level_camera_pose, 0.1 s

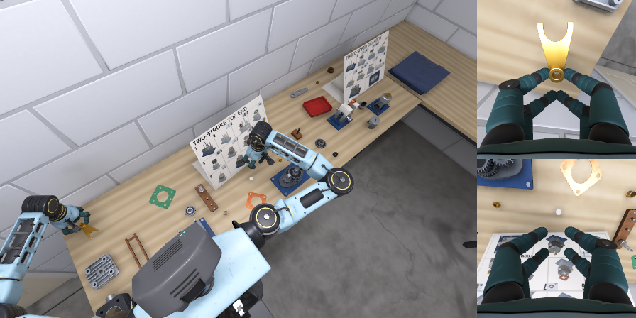R 108 886 455, 0 100 0, -75 0 -66, 23, tips 19 -20 131, 19 19 131, -19 20 131, -19 -20 131. L -593 928 190, -5 100 -2, -59 -4 -80, 15, tips 18 16 130, 19 -15 130, -19 -5 127, -19 6 127. Base. Camera 1068, 4 88 46, 100 -4 0
R527722364500600500425500434023t500500500i500500500m500500500r500500500 L352732297495600498441496420015t500500500i500500500m500500500r500500500 B500500500

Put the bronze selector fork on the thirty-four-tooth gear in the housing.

L361730299495600497413494450001t500487495i500521490m500512493r500489494
